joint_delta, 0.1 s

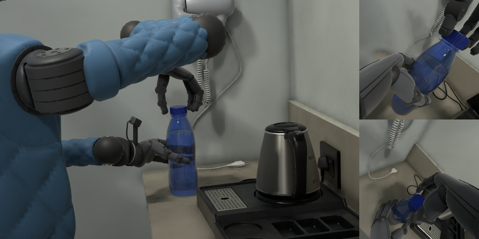R joints 106 19 -93 96 63 -100 104, 571 -88 234, 0 0 -100, 86 -52 0, 55, tips 17 11 124, 27 82 125, 6 83 125, -16 83 121. L joints 50 7 -78 94 -25 -74 155, 573 -91 101, 63 -68 -37, -73 -68 0, 68, tips 17 -4 124, 27 -88 125, 6 -89 124, -16 -90 121. Torso joints 334. Camera -579 -1041 483, 76 63 -19, 63 -78 -7

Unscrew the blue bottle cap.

R500500500500500500500491t500505500i500495500m500495500r500495500 L500501500501500499500485t503461494i498522498m500512499r500507500
